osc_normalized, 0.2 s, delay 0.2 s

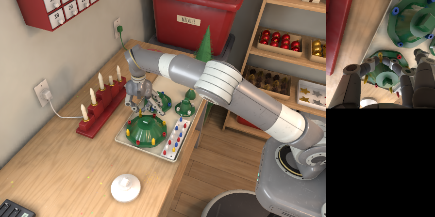R 713 -76 72, 0 0 -100, -89 -45 0, 6, tips 0 -15 175, 30 97 176, 0 14 177, -30 102 174. Camera 322 626 896, 26 -65 -72, -92 -40 3

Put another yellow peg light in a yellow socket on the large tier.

[-0.001, -0.002, -0.004, 0.000, 0.000, 0.000, 1.00, 0.000, 0.000, 0.000, 0.000, 0.000, 0.000, 0.000, 0.000, 0.000, 0.000, 0.000, 0.000]
